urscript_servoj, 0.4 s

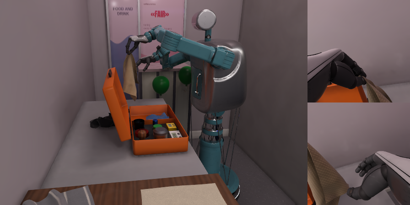R joints 56 50 -41 143 30 -89 119, 490 -154 1064, 44 62 -64, 82 -58 0, 44, tips 15 17 124, 21 77 125, 4 76 125. L joints 117 3 -84 92 43 -104 108, 573 -32 1194, 51 -8 -85, -80 -42 -44, 0, tips 15 -38 125, 22 -49 125, 5 -46 125. Torso joints 277. Base. Camera 620 1407 1340, -13 -94 -31, -99 14 0
servoj([0.9704, 0.8812, -0.7182, 2.4956, 0.5250, -1.5446, 2.0727]) # right
rq_move(138) # right
set_thumb([0.015, 0.017, 0.124]) # right
set_index([0.021, 0.077, 0.125]) # right
set_middle([0.004, 0.076, 0.125]) # right
servoj([2.0389, 0.0579, -1.4668, 1.6036, 0.7419, -1.8112, 1.8770]) # left
rq_move(255) # left
set_thumb([0.015, -0.038, 0.125]) # left
set_index([0.022, -0.049, 0.125]) # left
set_middle([0.005, -0.046, 0.125]) # left
set_torso([0.277])
set_base([0.000, 0.000, 0.0000])

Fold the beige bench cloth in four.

rq_move(139) # right
servoj([2.0389, 0.0588, -1.4665, 1.6049, 0.7419, -1.8111, 1.8774]) # left
set_thumb([0.016, -0.052, 0.120]) # left
set_index([0.020, -0.040, 0.121]) # left
set_middle([0.005, -0.043, 0.123]) # left
set_base([0.000, 0.000, -0.0001])
